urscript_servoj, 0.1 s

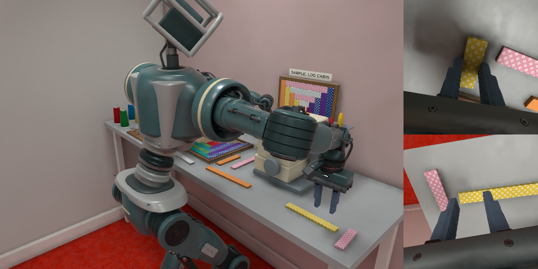R joints 69 117 -88 132 86 -70 10, 215 -458 92, 1 0 -100, -9 100 0, 34. L joints 83 11 -102 68 -91 75 -22, 524 29 30, 0 -1 -100, -99 -16 0, 23. Torso joints 319. Base. Camera -514 -828 610, 57 73 -36, 78 -63 -3
servoj([1.1964, 2.0412, -1.5348, 2.2959, 1.4967, -1.2299, 0.1825]) # right
rq_move(175) # right
servoj([1.4551, 0.1876, -1.7786, 1.1942, -1.5908, 1.3097, -0.3904]) # left
rq_move(201) # left
set_torso([0.319])
set_base([0.000, 0.000, 0.0000])

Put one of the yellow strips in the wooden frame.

servoj([1.1931, 2.0550, -1.5405, 2.2826, 1.5018, -1.2201, 0.1545]) # right
servoj([1.5020, 0.2356, -1.7619, 1.2900, -1.5762, 1.3464, -0.2539]) # left
rq_move(254) # left
